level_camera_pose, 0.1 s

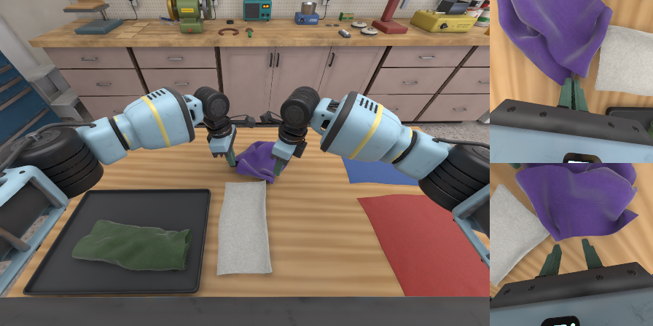R 109 439 374, -6 100 3, 51 0 86, 40. L -41 455 410, 20 98 -3, -16 0 -99, 3. Base. Head 0 49. Camera 1357, 0 75 66, 100 0 0
R527610343494600503551500586040 L490614352520598497484500401003 B500500500 E500500

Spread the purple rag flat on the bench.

R526610343494600504557500582040 L490614352520598497484500401006
